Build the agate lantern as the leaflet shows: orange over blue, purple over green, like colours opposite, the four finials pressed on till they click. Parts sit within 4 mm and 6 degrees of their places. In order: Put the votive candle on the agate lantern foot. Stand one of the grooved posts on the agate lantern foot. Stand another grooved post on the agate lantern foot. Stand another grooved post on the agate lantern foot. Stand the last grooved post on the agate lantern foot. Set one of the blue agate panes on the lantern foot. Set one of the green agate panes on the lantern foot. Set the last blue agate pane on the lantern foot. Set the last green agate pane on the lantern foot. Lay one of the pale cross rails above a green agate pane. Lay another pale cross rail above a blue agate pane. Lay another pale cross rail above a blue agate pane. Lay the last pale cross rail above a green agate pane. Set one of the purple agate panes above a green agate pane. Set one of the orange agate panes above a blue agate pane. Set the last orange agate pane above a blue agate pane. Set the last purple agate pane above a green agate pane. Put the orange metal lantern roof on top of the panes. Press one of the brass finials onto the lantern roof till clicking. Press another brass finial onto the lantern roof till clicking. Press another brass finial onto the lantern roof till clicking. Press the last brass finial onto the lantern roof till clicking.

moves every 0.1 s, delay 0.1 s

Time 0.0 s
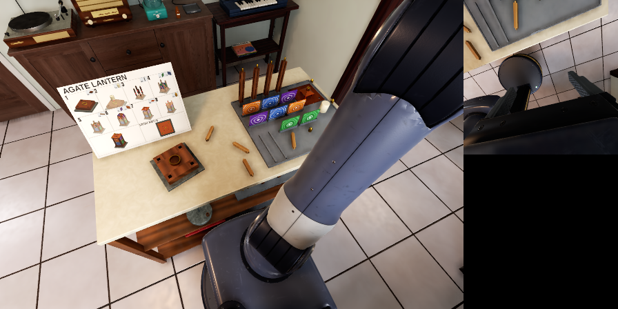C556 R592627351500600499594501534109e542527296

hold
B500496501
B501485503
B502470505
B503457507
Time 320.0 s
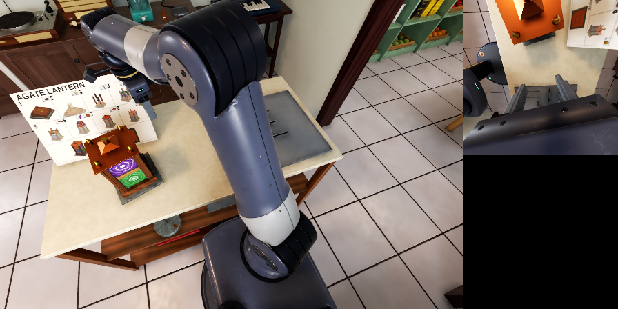C556 R437612365503600502443500582059e494533305

R523504505499500501500
R512504503
R506503501500500500500
hold
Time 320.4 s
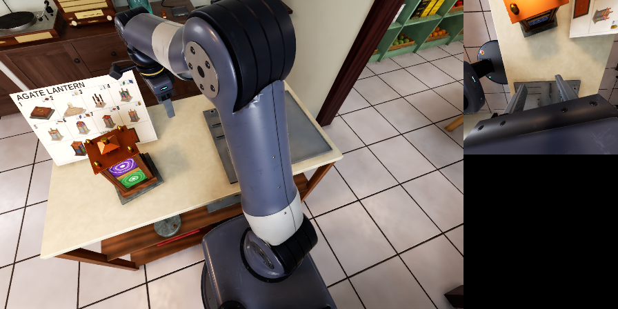C556 R447614367500600500443500582059e499531305

hold
hold
hold
hold
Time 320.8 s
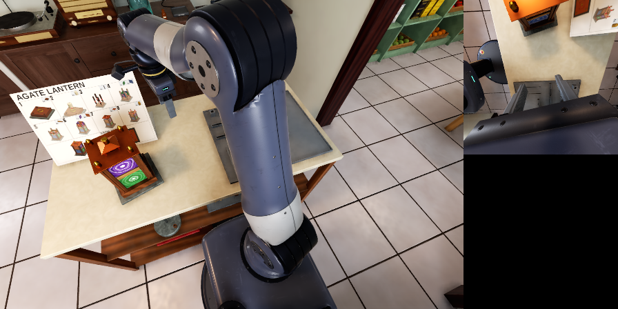C556 R448614368500600500443500582059e500531305

hold
hold
hold
hold
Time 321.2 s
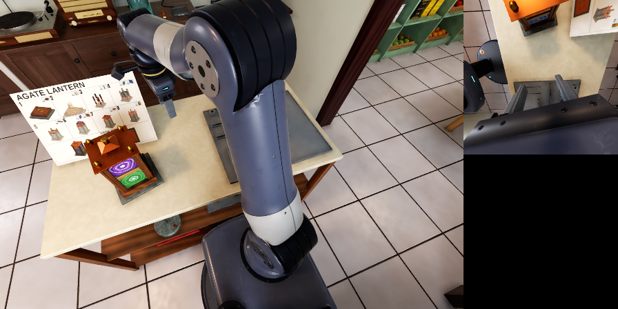C556 R448614368500600500443500582059e499531305

done
